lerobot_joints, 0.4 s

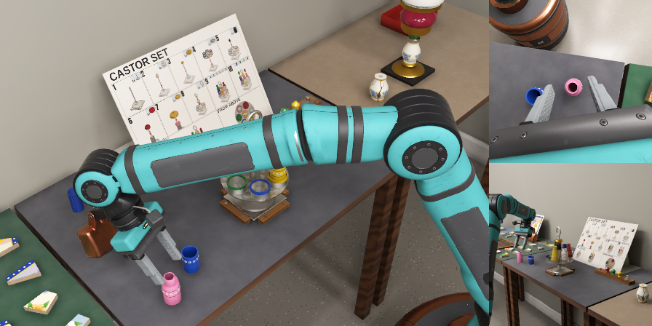R joints -62 25 81 10 101 21, 374 666 103, -37 -31 -87, -64 77 0, 55. Camera -358 830 1009, 68 -31 -66, -43 -90 -2
{"j1.pos": -61.8, "j2.pos": 25.0, "j3.pos": 80.9, "j4.pos": 10.3, "j5.pos": 101.0, "j6.pos": 21.3, "grip.pos": 50}

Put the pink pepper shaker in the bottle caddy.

{"j1.pos": -61.7, "j2.pos": 25.9, "j3.pos": 83.8, "j4.pos": 10.2, "j5.pos": 97.2, "j6.pos": 20.6, "grip.pos": 50}
